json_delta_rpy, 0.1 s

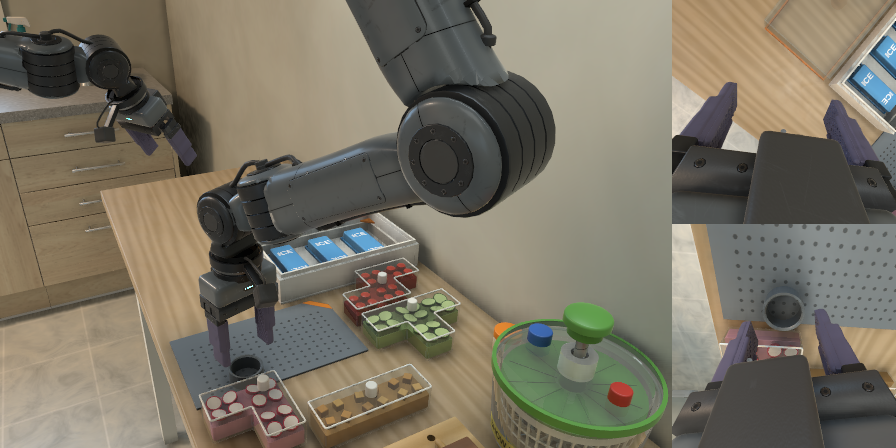R 76 -135 67, 0 0 -100, 97 -26 0, 62. L 289 220 225, 50 0 -87, 0 -100 0, 94. Base. Camera -393 -587 575, 76 48 -45, 54 -84 0

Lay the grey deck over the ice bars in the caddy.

{"right": {"position": {"x": -0.1, "y": 0.3, "z": -8.5}, "rotation": {"roll": -0.2, "pitch": 0.0, "yaw": 0.0}}}
